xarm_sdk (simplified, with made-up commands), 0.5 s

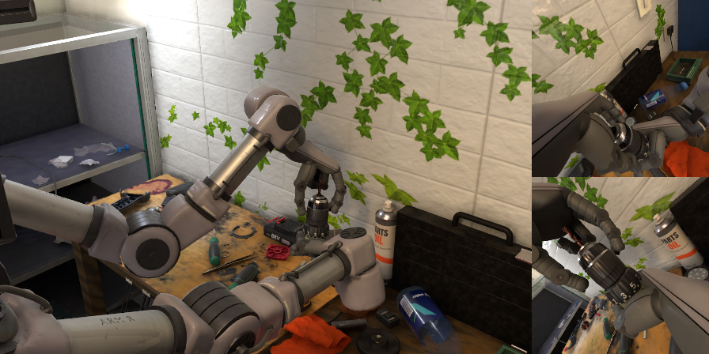R 621 177 853, -47 87 -15, 88 44 -16, 1, tips 29 60 104, 26 108 122, 5 43 111, -11 54 122, -40 102 103. L 659 142 937, -13 -10 -99, -98 15 11, 50, tips 15 -14 125, 23 -79 126, 5 -79 126, -11 -40 65, -27 -38 58. Base. Camera 97 -654 1462, 44 79 -43, 86 -50 -3
right.set_servo_cartesian([620.6, 176.6, 853.4, -134.1, -77.5, 71.5])
right.set_gripper_position(7)
right.move_thumb(28.7, 59.6, 104.3)
right.move_index(26.2, 107.8, 121.7)
right.move_middle(5.0, 43.0, 110.6)
right.move_ring(-11.4, 54.4, 121.8)
right.move_little(-39.8, 102.2, 103.1)
left.set_servo_cartesian([658.5, 142.5, 937.1, 173.6, -6.6, -98.1])
left.set_gripper_position(442)
left.move_thumb(14.8, -14.1, 124.7)
left.move_index(23.4, -79.0, 125.5)
left.move_middle(5.0, -79.0, 125.7)
left.move_ring(-11.3, -40.2, 64.8)
left.move_little(-27.2, -38.2, 57.9)
base.move(0.0, 0.0, 0.0)

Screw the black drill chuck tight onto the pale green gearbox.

right.set_servo_cartesian([621.5, 177.1, 854.1, -135.6, -77.3, 72.9])
right.set_gripper_position(0)
right.move_thumb(28.0, 72.3, 92.6)
right.move_index(26.1, 107.8, 121.7)
right.move_middle(5.0, 39.8, 109.4)
right.move_ring(-11.4, 54.3, 121.8)
right.move_little(-39.7, 101.7, 103.7)
left.set_servo_cartesian([660.5, 142.9, 937.5, 171.5, 3.1, -34.0])
left.set_gripper_position(429)
left.move_thumb(14.7, -14.4, 124.8)
left.move_index(23.3, -79.0, 125.5)
left.move_middle(5.0, -79.2, 125.6)
left.move_ring(-11.5, -40.3, 65.0)
left.move_little(-27.3, -37.6, 59.1)
